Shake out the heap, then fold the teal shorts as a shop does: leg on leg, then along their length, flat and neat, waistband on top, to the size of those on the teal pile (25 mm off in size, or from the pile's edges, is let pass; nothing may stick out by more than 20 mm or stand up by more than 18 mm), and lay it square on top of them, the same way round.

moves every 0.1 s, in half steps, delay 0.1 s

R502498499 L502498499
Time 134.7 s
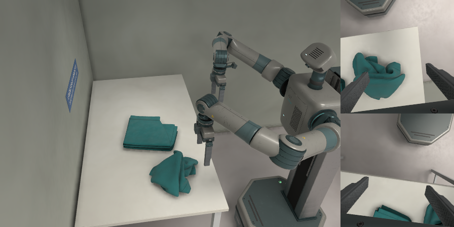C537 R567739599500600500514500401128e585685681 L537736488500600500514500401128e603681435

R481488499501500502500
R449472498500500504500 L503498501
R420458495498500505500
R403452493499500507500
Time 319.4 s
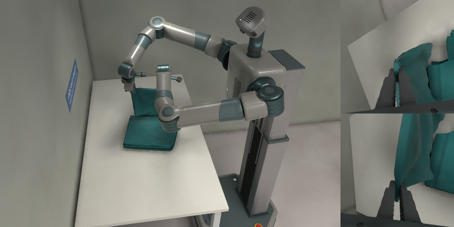C537 R446746634505583556493556417010e485656663 L495746630504583556493556417008e503703510

R500530462 L500530462
R500528466 L500528466502500499500
R500520475 L500520475
hold
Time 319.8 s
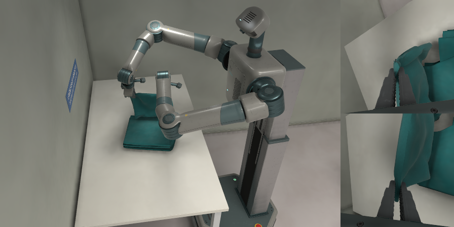C537 R445751629505582556493557418010e482660657 L495751624505582557494557418008e504707504

hold
hold
R504496498503500501500
hold
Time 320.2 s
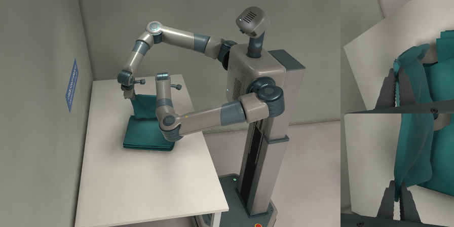C537 R445752628505583556493556418010e482661656 L495752624505582557494557418008e504708502

hold
hold
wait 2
R503496496 L505496497
hold
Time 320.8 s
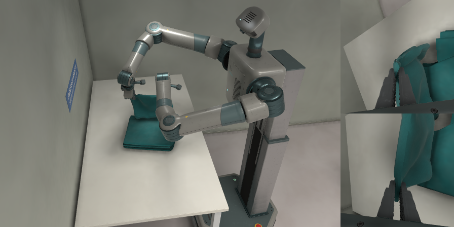C537 R445752628505582557493557418010e482661656 L495752623505582557494557418008e504708502

hold
hold
hold
hold
R503478501498500501500 L504478498
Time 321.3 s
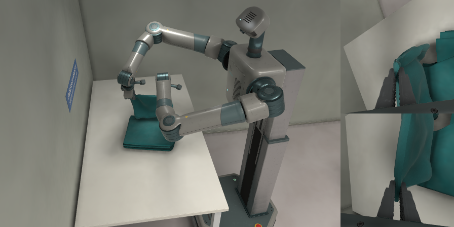C537 R445752627505582557493557418010e481661655 L495752623505582557494557418008e504708502

R503458501496500500500 L503458501496500502500
R503440501494500501500 L504440503494500501500
R504434503491500500500 L506436503494502501500
R504434503 L504434503494502501500
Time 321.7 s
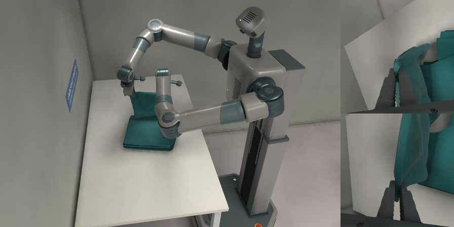C537 R445746628504583555493555417010e483658658 L495746624504584555494555417008e503705503

R504434503494500501500 L504434503494500501500
R503434501494500501500 L503434501494500501500e489444522
R502434499492500502500 L504434498492500502500e490440519
R501436486487500500500 L503436485488500502500
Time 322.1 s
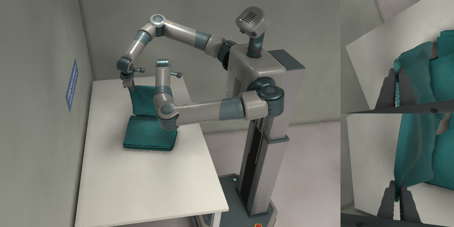C537 R445736628504586551493551414010e486652662 L495736624504586551493551415008e501696507

R502438470483500502500e511472508 L502440470482500500500
R499440455479500502500e509474504 L501440454478500501500
R498442449477500503500e508476502 L499442448476500502500
R499440446476500502500e508478502 L499442446476500502500
